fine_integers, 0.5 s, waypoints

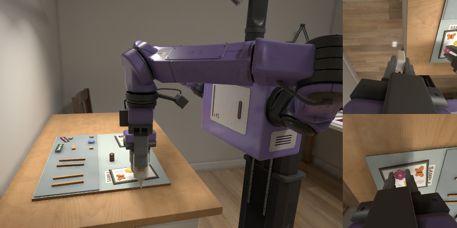R 423 -47 890, 0 0 -100, 100 -7 0, 29. L 490 170 1023, 0 0 -100, -36 -93 0, 23. Base. Camera 664 687 1268, -41 -88 -25, -91 42 4
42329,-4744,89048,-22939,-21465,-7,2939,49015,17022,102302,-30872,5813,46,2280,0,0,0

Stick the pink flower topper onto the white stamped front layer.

43211,-9242,94454,-23024,-21438,22,2569,48709,15844,102059,-30871,5813,45,0,1,0,5
